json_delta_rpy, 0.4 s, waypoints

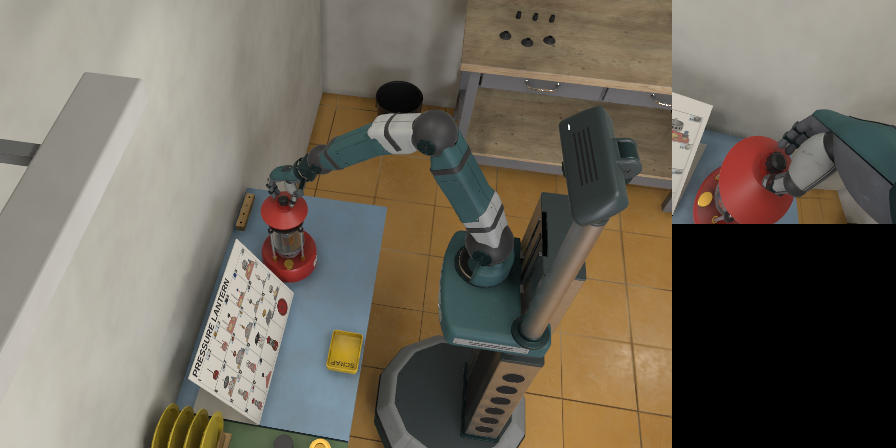R 613 -155 326, 6 11 -99, 89 -45 0, 44, tips 15 17 124, 20 76 125, 4 75 125. Base. Camera 280 920 1763, 10 -57 -81, -99 -16 0

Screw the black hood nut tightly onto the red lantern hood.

{"arm": {"position": {"x": 0.6, "y": 2.0, "z": -1.1}, "grip": 0.44, "thumb": {"thumb_x": 0.0, "thumb_y": 1.7, "thumb_z": -0.3}, "index": {"index_x": 0.2, "index_y": -0.2, "index_z": 0.1}, "middle": {"middle_x": 0.5, "middle_y": 0.4, "middle_z": 0.3}}, "base": {"forward": 0.1, "left": 0.0, "turn_left": 0.0}}
